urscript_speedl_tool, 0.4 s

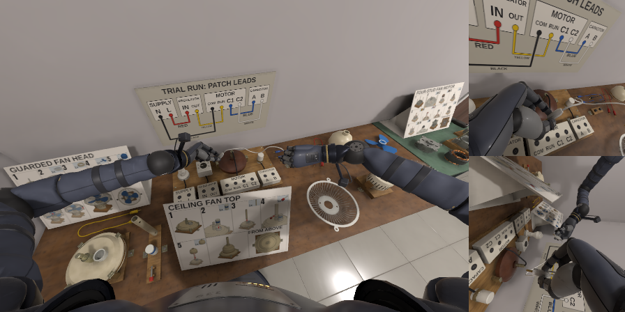R 195 473 391, -40 61 68, -90 -10 -43, 2, tips 15 34 123, 16 56 125, 6 45 63, -11 43 56, -22 42 51. L -67 473 392, 80 60 8, 19 -13 -97, 0, tips 16 -37 124, 16 -58 126, 7 -45 63, -10 -43 55, -22 -42 51. Base. Head 0 50. Camera 735, 0 77 64, 100 0 0

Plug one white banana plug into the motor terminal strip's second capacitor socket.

speedl(in_tool([0.014, 0.010, 0.026, 0.01, 0.01, 0.00]), a=5) # right
rq_move(254) # right
set_thumb([0.000, 0.000, 0.000]) # right
set_index([0.000, 0.000, 0.000]) # right
set_middle([0.000, 0.000, 0.000]) # right
set_ring([0.000, 0.000, 0.000]) # right
set_little([0.000, 0.000, 0.000]) # right
speedl(in_tool([0.015, -0.028, 0.021, 0.04, 0.02, -0.07]), a=5) # left
rq_move(255) # left
set_thumb([0.000, 0.000, 0.000]) # left
set_index([0.000, 0.000, 0.000]) # left
set_middle([0.000, 0.000, 0.000]) # left
set_ring([0.000, 0.000, 0.000]) # left
set_little([0.000, 0.000, 0.000]) # left
set_base([0.000, 0.000, 0.000])
set_head([0.00, 0.00])
